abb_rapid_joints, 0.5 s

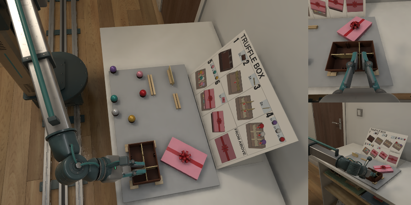R joints 77 81 221 210 -122 74 -91, 444 -854 60, 83 1 -55, 1 -100 0, 11. Torso joints 642. Camera 388 -1014 837, 17 45 -88, 98 -18 9
MoveAbsJ [76.6,80.6,220.6,210.0,-122.3,74.0,-90.8], vmax, fine, tool0;
g_MoveTo 11.0;
Set_torso [642.4];

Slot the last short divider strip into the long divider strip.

MoveAbsJ [72.6,80.4,158.8,148.4,-108.9,52.9,-91.1], vmax, fine, tool0;
g_MoveTo 16.9;
